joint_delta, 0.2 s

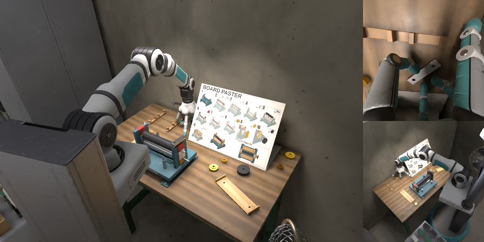R joints 2 73 60 0 48 63, 735 -29 13, 0 0 -100, 42 -91 0, 33, tips 0 -24 132, 109 -35 132, 15 20 132, -14 20 132, -113 -37 129. Torso joints 774. Base. Camera -377 -472 841, 76 34 -56, 35 -93 -9

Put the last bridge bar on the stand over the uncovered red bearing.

R500515491500492499490t500504498i502499498m498497498r502497498l502501502 B500500500
